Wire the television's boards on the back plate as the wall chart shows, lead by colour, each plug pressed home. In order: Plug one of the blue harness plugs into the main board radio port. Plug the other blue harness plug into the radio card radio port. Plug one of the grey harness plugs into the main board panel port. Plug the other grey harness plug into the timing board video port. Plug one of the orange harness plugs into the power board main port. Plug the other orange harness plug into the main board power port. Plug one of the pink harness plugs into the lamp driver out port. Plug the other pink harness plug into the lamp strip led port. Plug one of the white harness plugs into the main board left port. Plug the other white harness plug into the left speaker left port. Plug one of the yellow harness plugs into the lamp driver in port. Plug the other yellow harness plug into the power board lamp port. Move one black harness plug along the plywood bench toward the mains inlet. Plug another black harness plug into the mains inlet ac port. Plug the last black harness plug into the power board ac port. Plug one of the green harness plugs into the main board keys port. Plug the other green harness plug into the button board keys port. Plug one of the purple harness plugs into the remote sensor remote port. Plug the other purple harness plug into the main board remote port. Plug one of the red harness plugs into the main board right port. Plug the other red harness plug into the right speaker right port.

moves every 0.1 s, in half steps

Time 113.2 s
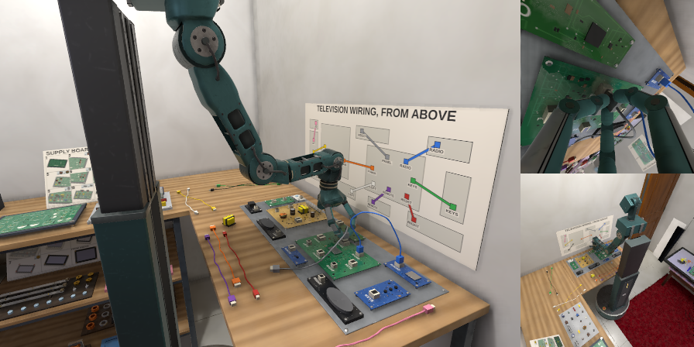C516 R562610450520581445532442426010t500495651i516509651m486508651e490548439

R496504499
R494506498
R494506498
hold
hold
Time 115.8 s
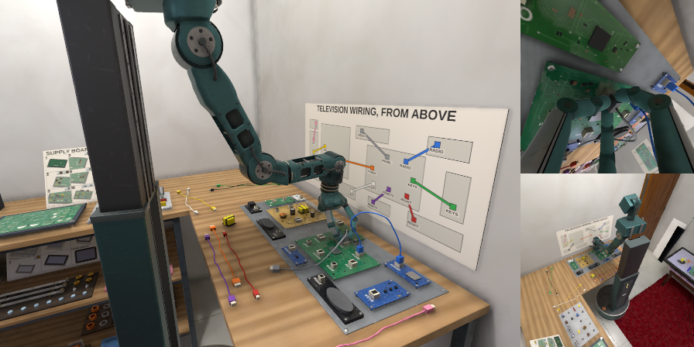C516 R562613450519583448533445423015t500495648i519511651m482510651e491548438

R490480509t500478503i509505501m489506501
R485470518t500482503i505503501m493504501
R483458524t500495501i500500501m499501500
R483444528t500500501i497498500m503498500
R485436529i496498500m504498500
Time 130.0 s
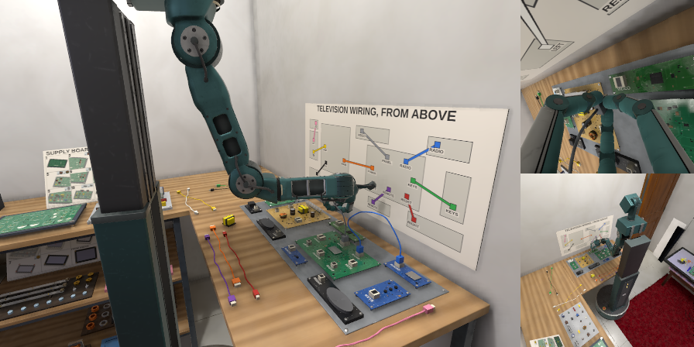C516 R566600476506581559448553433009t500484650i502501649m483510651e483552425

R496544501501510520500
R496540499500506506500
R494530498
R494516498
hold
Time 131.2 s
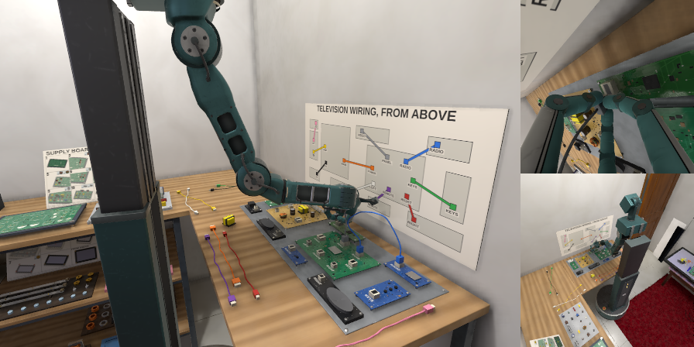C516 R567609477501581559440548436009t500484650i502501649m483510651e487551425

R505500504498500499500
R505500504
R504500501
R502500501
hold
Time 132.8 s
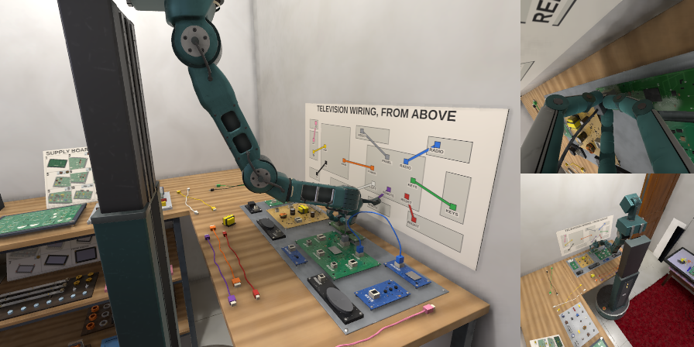C516 R570612478502582558443548433009t500484650i502501649m483510651e491549426

hold
R494500500
R496500501498500499500
R495502502
R494504504496500499500
R494506504
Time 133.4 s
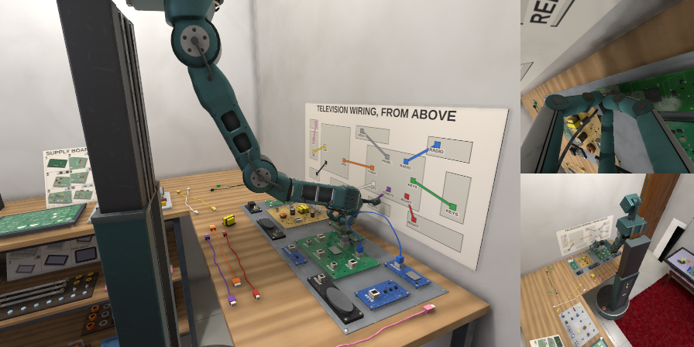C516 R570612478502582557443548433009t500484650i502501649m483510651e491549426

R496510505494500498500i497498499
R495512507i496498499
R495514507494498498500i495497499
R497512508495498496500i494497498
R497510508495500496500
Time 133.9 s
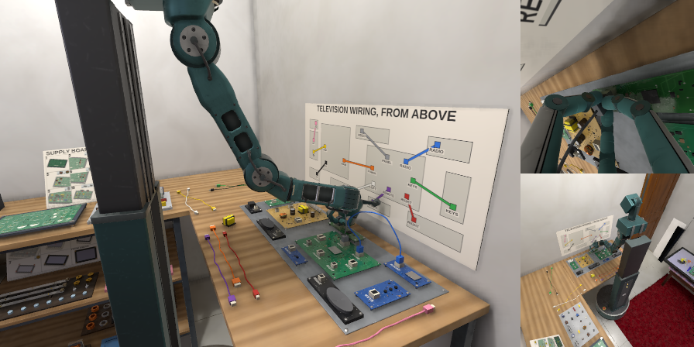C516 R570613478501583555443546432007t500484650i500500649m484509651e493549427

R497510509495500496500i495497497
R497512509
hold
R501496503500500500500
Ri501501501
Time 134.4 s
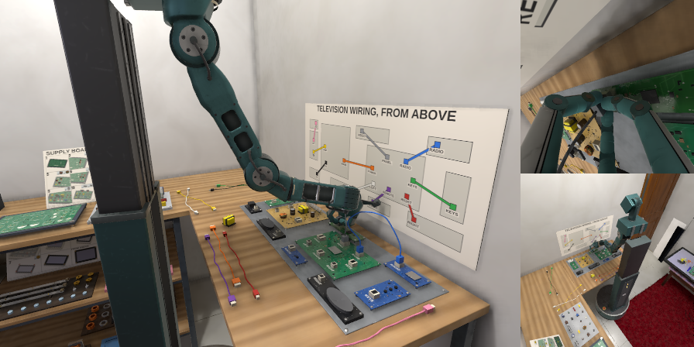C516 R570613478500584555442544432007t500483650i500500649m484509651e493549427

Ri501501500
hold
R501498504498500493500i501501500
hold
R501498503
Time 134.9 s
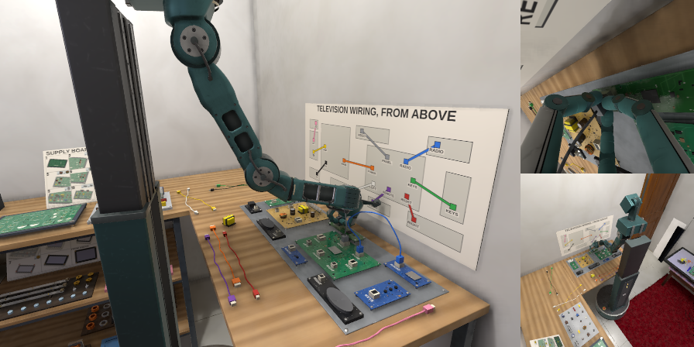C516 R570613478500584555442544432007t500484650i501500648m484509651e493549427

hold
R501500504i499500501
R501504504495500496500
R500506506i498499501
R502506507
R502506507496500494500
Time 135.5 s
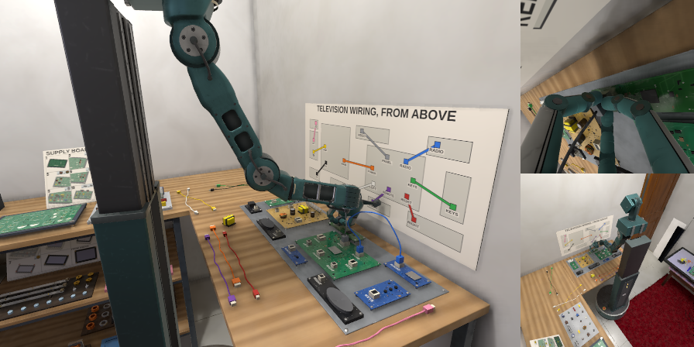C516 R570614478499584554441543432008t500483650i499500648m484509651e493548427

Ri500500502
hold
hold
hold
R500502506500498494500
R500498506502498494500
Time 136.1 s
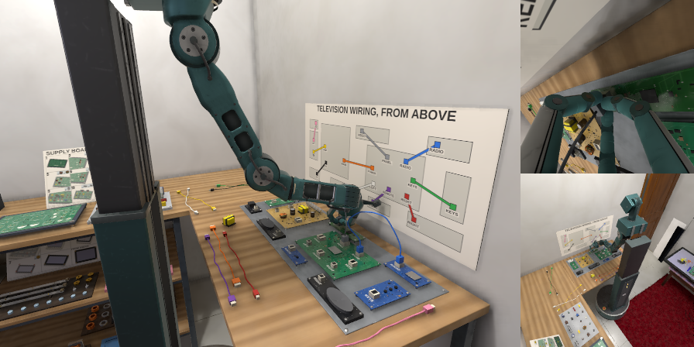C516 R570613478500584554441543432008t500483650i499500649m484509651e493548427

R501494504502500494500
R501490504502500494500
R499486504505500493500
R501484504
R501484504503500497500i500500498
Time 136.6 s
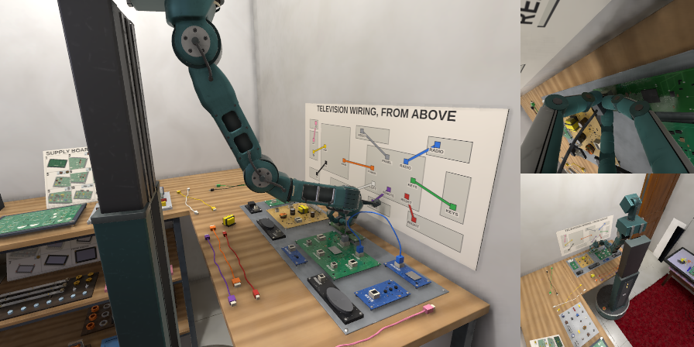C516 R570613478500583556442546433007t500483650i500500650m484509651e492549426

R500486506i501500497
R502490507501500496500i501501498
R502494505499500496500i499499497
R502496505497502497500i497498498
R502500507497502497500i495497499
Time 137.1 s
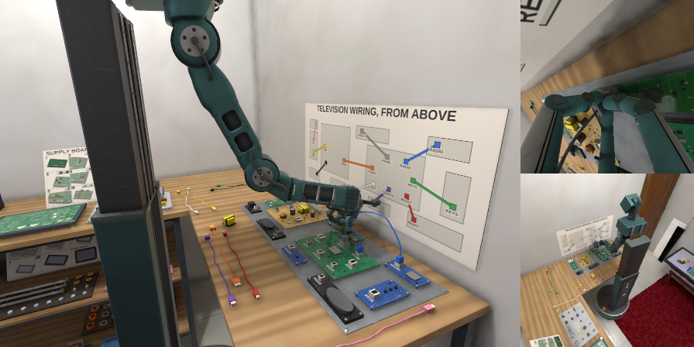C516 R570613478500583555442545432008t500484650i501501647m484509651e493549427

R502502507497500497500
R503504510495500496500i498499502
R503506510
hold
hold
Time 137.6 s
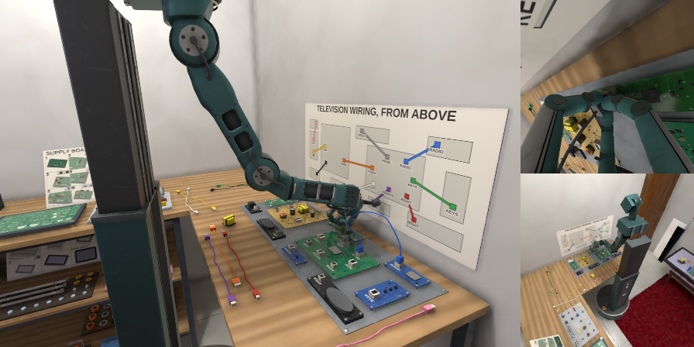C516 R570613478499584554441543432008t500483650i499500648m484509651e493548427

R502496505500500494500i500500502
R500488500505498493500i501501502
R499478497507500494500
R500472494508500496500i500500499
R500470494i499500497
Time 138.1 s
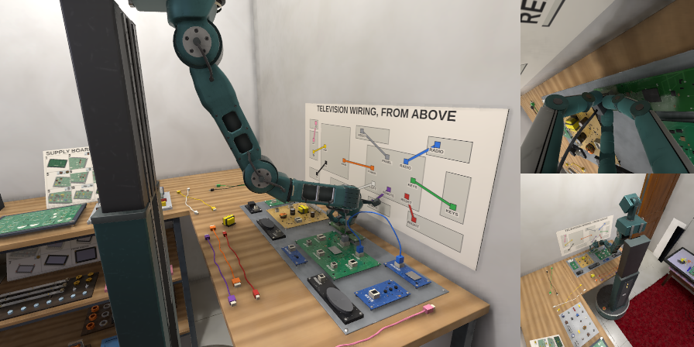C516 R570612478501583556442546433008t500484650i501500650m484509651e491550426

R496476492i499499496
R495488496503502499500i498499496
Ri497498497
Ri496498499
Ri495497500
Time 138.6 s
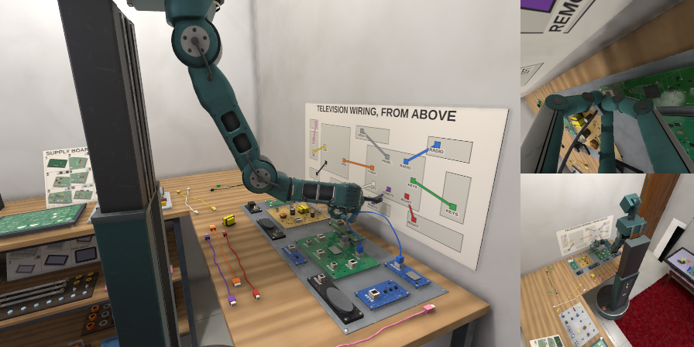C516 R570609477501581558441548434007t500484650i500500647m484509651e491549426

R494496500
Ri500500501
R492498499496500501500i501500501
R491500501491502501500
R492502504489504502500i501500501
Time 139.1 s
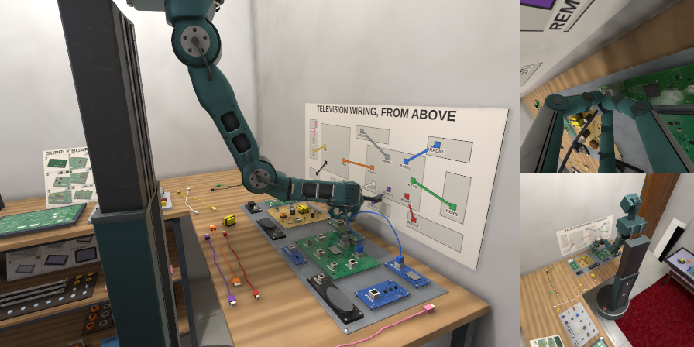C516 R570609477501583556441545433007t500484650i500500649m484509651e490550426

R490502503487506502500
R491500501489506500500
R491500501494504500500
hold
R496498499498500499500
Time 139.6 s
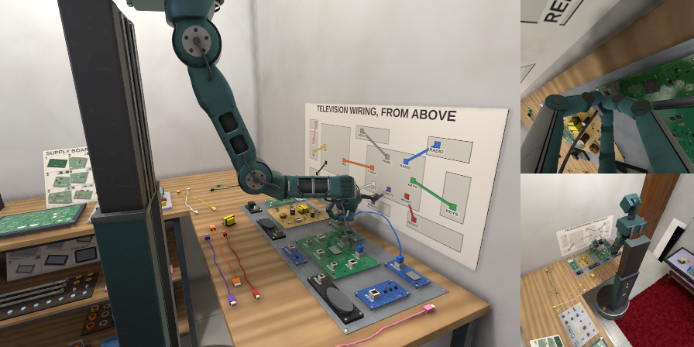C516 R569610478502587549438540432008t500484650i501500649m484509651e488551427

hold
hold
R494502500
R494504500499500502500
R494506500
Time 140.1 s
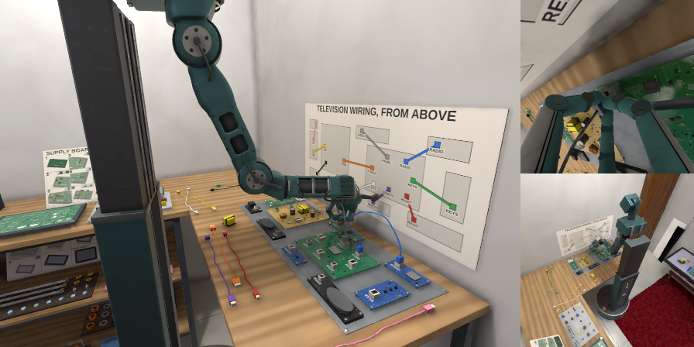C516 R569610478502588548438539432008t500484650i501500649m484509651e488551428

R496504501
R496504499
R496504499
R494504498
R494504500498500499500
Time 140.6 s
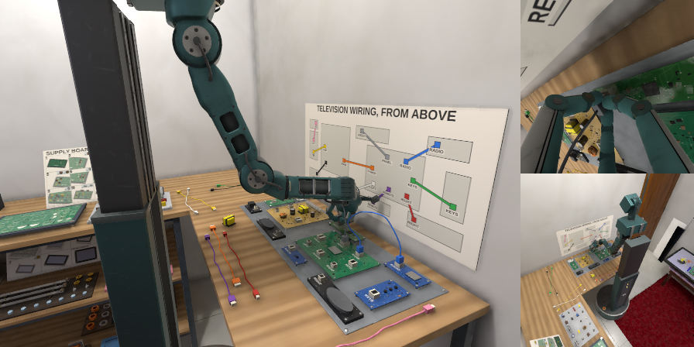C516 R569612478502588548438539432008t500484650i501500649m484509651e489550428

R494504500
hold
hold
R494506500
R495510502498500499500
R494514504496500501500
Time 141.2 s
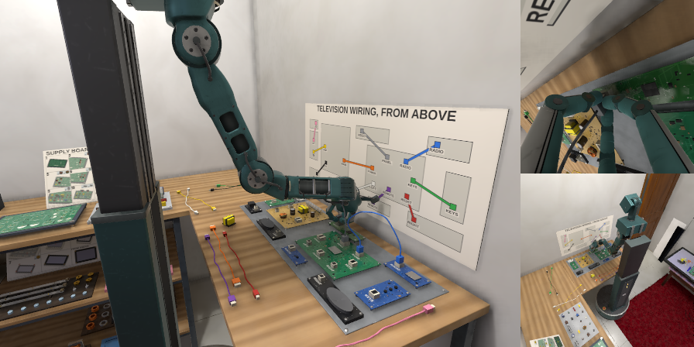C516 R569612478502588548438538432008t500484650i501500649m484509651e489550428

R494516504494500500500
R494520504494500500500
R493522506494500500500
R493520506
R493518506i499499499
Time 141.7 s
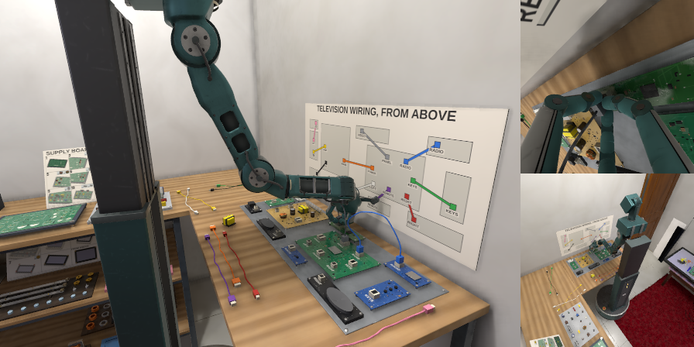C516 R569613478501589545437536431007t500483650i500500648m484509650e490550429

R493520506496500499500
hold
R499502502500500500500i499500501
R495502502499500497500i500500502
Ri500500502
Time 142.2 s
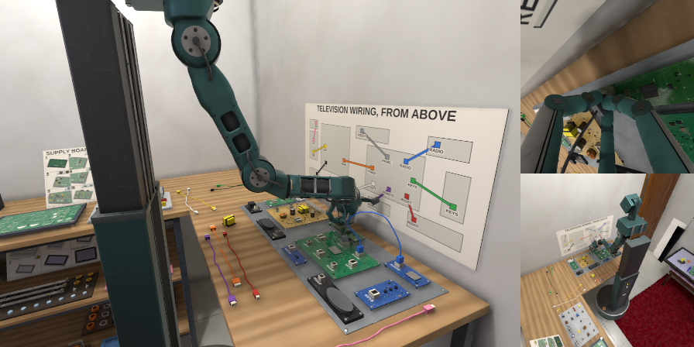C516 R569613478501589545437535431007t500483650i500500648m484509650e490550428

hold
hold
hold
R494504504498498499500
R492508504
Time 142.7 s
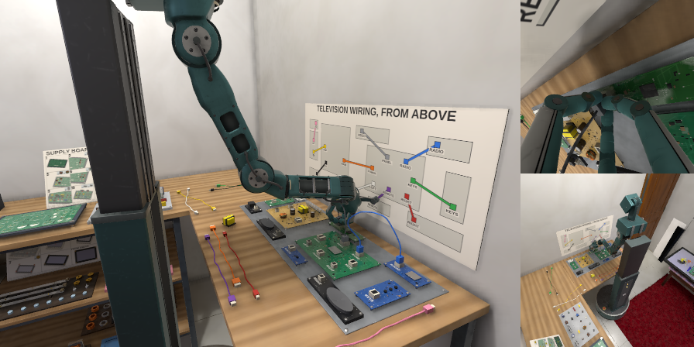C516 R569613478502590544437535431007t500483650i500500649m484509651e489550429

R493510502496498499500
R492512504
R492514504496500499500
R492516504
R492518504496498499500
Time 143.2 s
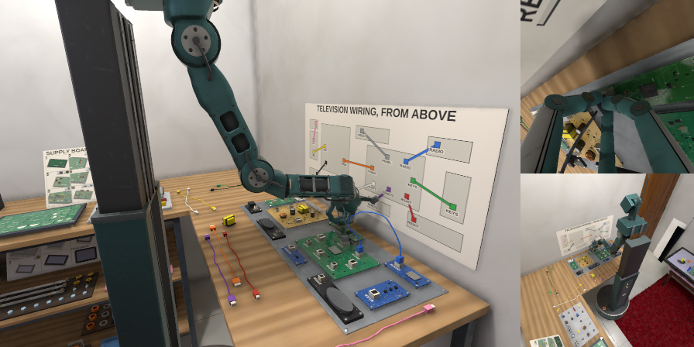C516 R570613478502590543437534430008t500483650i499500648m484509650e489550429

hold
R492518505496498499500i501501500
Ri502501500
Ri503502501
R492516504t500519490i502501501m526485483
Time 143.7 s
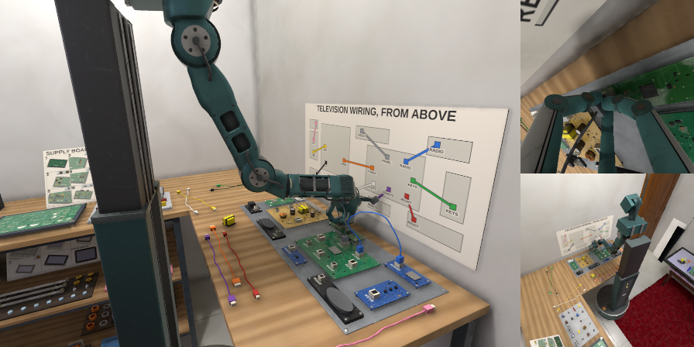C516 R569614478501591542437534430007t500483650i500500647m484509650e490550429

R493508502t500507497i500500501m510494496
R494500498498500499500t500499500m500500501
R494494498t500499500i501501500m499500500
R494490498500500500500t500499500i502501500m499501500
R492488497t500499499i502501499m499501499
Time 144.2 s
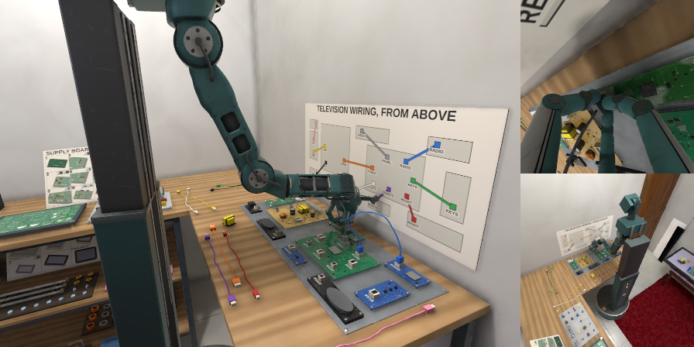C516 R570613478501591542437533430011t500480651i501500648m482510651e489550429

R493486495t500496500i507504501m496502500
R494484493t500493501i514508503m495503501
R495480492t500492501i517510504
R497472486t500496501i514508503m499501501
R498464476t500501501
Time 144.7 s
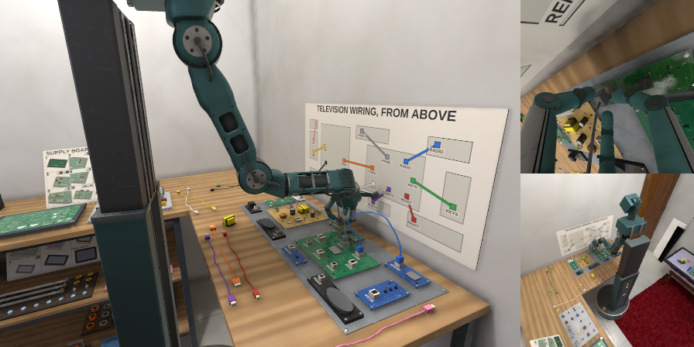C516 R569608476501591542437533430033t500472652i517510651m477513652e487551428

R502452465t500503500i504502501
R506440453t500503501i502501501
R507446445t500501500
R512450445
R514450445
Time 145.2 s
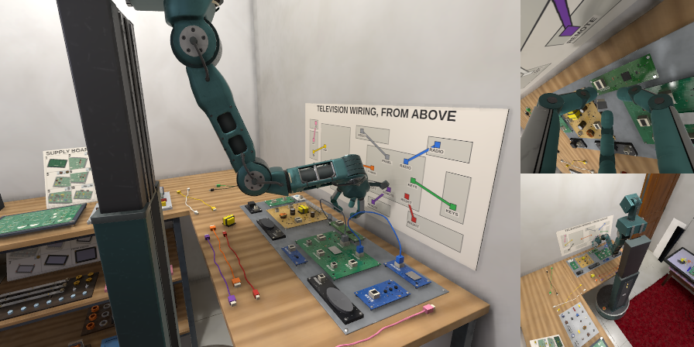C516 R572595465501591542437533430034t500475652i521512652m478513652e488551424

R515446448
R511440453
R505436457
R499434461
R495432466
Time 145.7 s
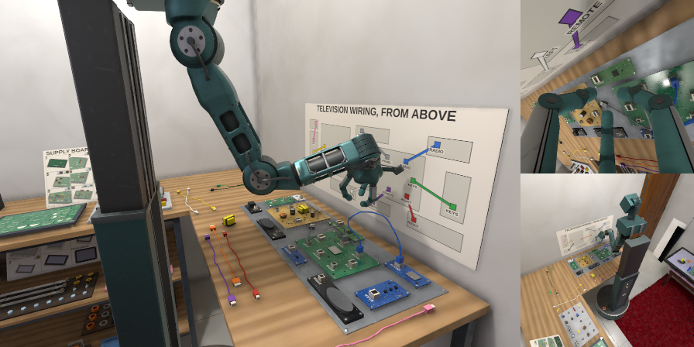C516 R575580453501591542437533430034t500475652i521512652m478513652e493549420

R493440474
R490448479
R490462486
R491472488
R494484493502502501500
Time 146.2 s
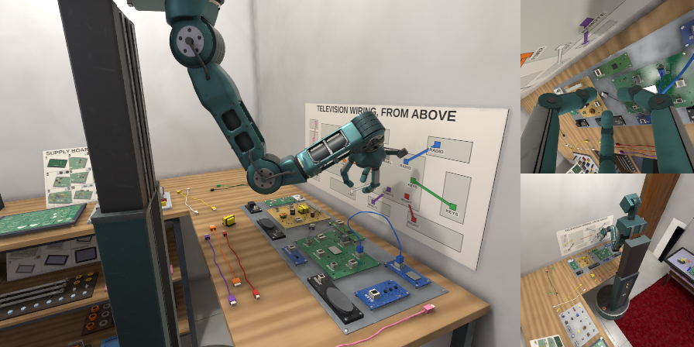C516 R573567449501591542437533430034t500475652i521512652m478513652e496547418

hold
hold
R496502499
R494502500501498498500t500501500m501499500
R479508505507498492500t500503499i495497498m504498499
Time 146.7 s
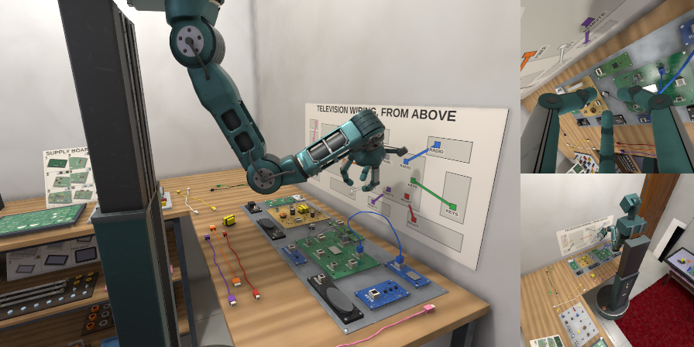C516 R573567449502590543437534430033t500475652i521512652m478512652e496547418

R459516513515500482500t500501500i499500500m501499500
R437526522523500472500t500503499i495497498m504498498
R419534530528500463500t500499501i502501501m499501501
R401542538533500457500
R390552545536500454500t500499501
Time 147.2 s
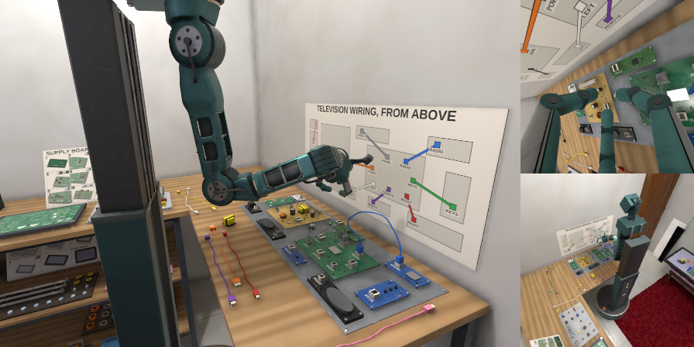C516 R555574457526574562453566441031t500476653i520511652m480512652e467556422

R391570541535500457500
R405588533530498464500
R427606520520500475500
R449614511510504484500
R463604508502510490500
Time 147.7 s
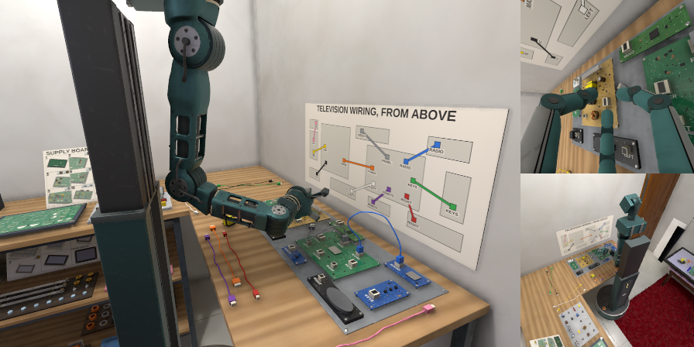C516 R536597465544552573470585457031t500476653i520512652m479512653e442554427

R476584508496512494500
R493558512
R506534517
R508514514
hold
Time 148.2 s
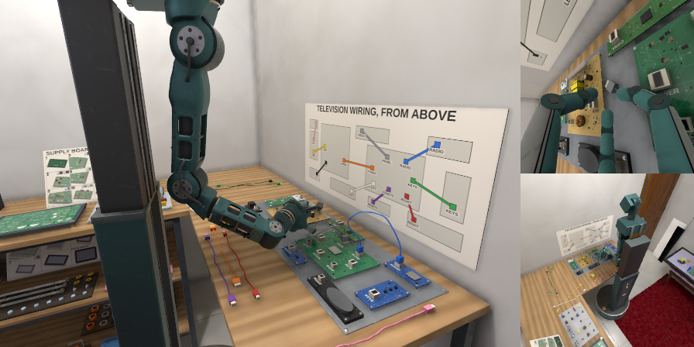C516 R536608469548553570470585456031t500476653i520512652m479512653e443555425

hold
hold
hold
hold
R498502495
hold
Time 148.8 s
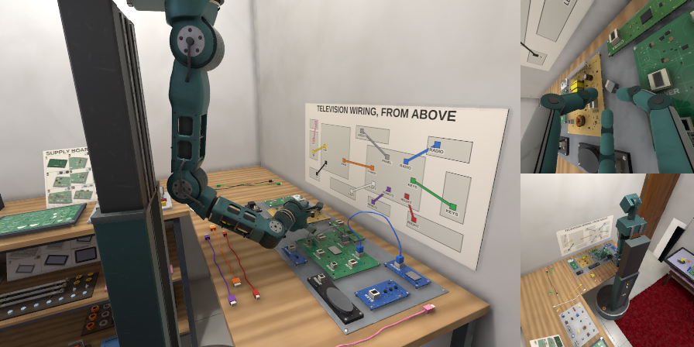C516 R536607469548553570470585456031t500476653i520512652m479512653e443555425

hold
hold
R507508505
R515516516
R525524526
R527528531
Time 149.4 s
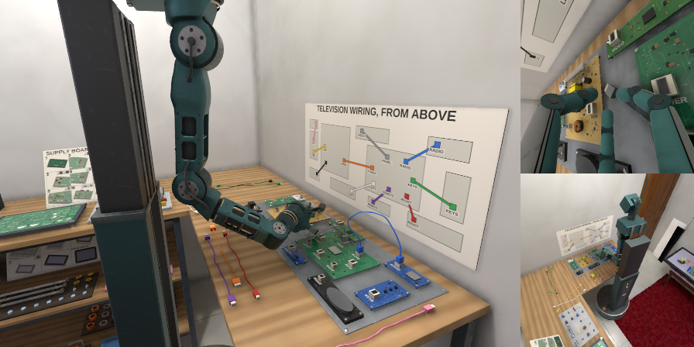C516 R539610472548553570470585456031t500476653i520512652m479512653e448555423

R522526532503500499500
R513522528
R505516521500500500500
R500516513
R501508504i502501500
